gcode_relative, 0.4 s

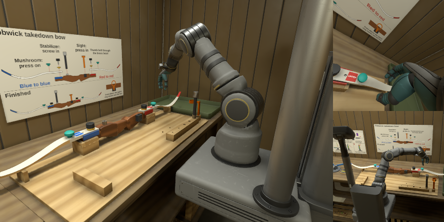R 540 -317 199, 0 0 -100, 86 -51 0, 41, tips 12 12 105, 20 66 106, 5 66 106. Base. Camera -30 578 388, 50 -82 -29, -85 -53 3

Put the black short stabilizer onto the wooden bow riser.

G91 G1 X-91.9 Y-19.3 Z15.7 A-0.2 B-0.3 C19.5 S41.7
